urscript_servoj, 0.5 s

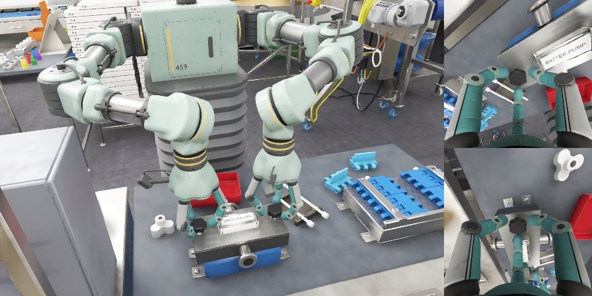R joints 87 18 -91 74 -126 106 61, 581 -83 122, 0 0 -100, -79 62 0, 40, tips 0 -28 146, 25 14 147, -24 14 146. L joints 94 17 -103 75 -112 95 -63, 580 86 123, 0 0 -100, -1 -100 0, 40, tips 0 28 147, 24 -14 147, -25 -14 146. Torso joints 408. Base. Camera 1060 -120 590, -84 17 -52, 22 97 -4
servoj([1.5200, 0.3058, -1.5830, 1.2928, -2.1993, 1.8524, 1.0688]) # right
rq_move(183) # right
set_thumb([0.000, -0.028, 0.146]) # right
set_index([0.025, 0.014, 0.147]) # right
set_middle([-0.024, 0.014, 0.146]) # right
servoj([1.6355, 0.3011, -1.7971, 1.3041, -1.9623, 1.6615, -1.0948]) # left
rq_move(183) # left
set_thumb([0.000, 0.028, 0.147]) # left
set_index([0.024, -0.014, 0.147]) # left
set_middle([-0.025, -0.014, 0.146]) # left
set_torso([0.408])
set_base([0.000, 0.000, 0.0000])

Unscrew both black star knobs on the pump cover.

servoj([1.4327, 0.3003, -1.4222, 1.2950, -2.3935, 2.0037, 2.2562]) # right
rq_move(182) # right
set_index([0.024, 0.014, 0.147]) # right
servoj([1.6937, 0.2873, -1.9049, 1.3067, -1.8424, 1.5646, -2.3424]) # left
rq_move(182) # left
set_middle([-0.025, -0.014, 0.147]) # left
